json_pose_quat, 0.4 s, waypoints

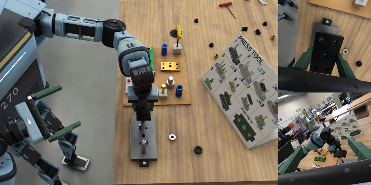R 410 -86 455, 56 83 -9, 77 -55 -33, 110. L 545 150 170, 0 1 -100, 92 38 1, 56. Base. Camera 771 -382 1102, -24 52 -82, 93 38 -3
{"right": {"position": [0.410, -0.086, 0.455], "rotation": [0.411, -0.701, -0.235, -0.533], "gripper": 0.110}, "left": {"position": [0.545, 0.150, 0.170], "rotation": [0.000, 0.555, 0.832, 0.004], "gripper": 0.056}, "base": [0.000, 0.000, 0.000]}

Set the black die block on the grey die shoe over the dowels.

{"right": {"position": [0.410, -0.086, 0.454]}, "left": {"position": [0.560, 0.105, 0.105], "rotation": [0.003, 0.551, 0.834, 0.007], "gripper": 0.046}}
